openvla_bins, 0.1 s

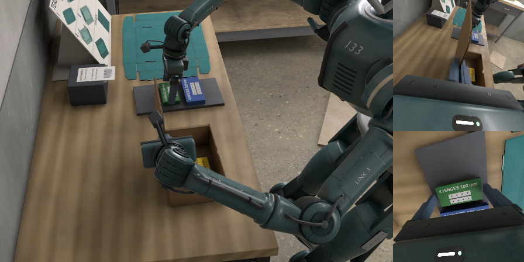R -85 -131 1614, -15 77 62, -17 -64 75, 110. L -73 20 1189, -14 -24 96, 98 -13 11, 3. Base. Camera 970, -2 -77 -64

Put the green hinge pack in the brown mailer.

128 130 130 128 128 128 255 128 128 128 128 128 128 0 128 128 128
